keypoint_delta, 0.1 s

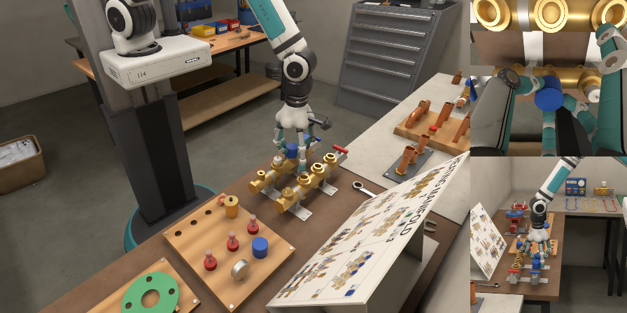R 148 492 672, 0 100 0, -98 0 17, 31, tips 0 -23 145, 90 -29 145, 14 20 145, -14 20 145, -89 -29 145. Base. Camera 585, -3 61 79, 100 5 0

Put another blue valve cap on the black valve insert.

R501498500486500503514500498t500526483i500500500m484480486r514479486l499500499 B500500500
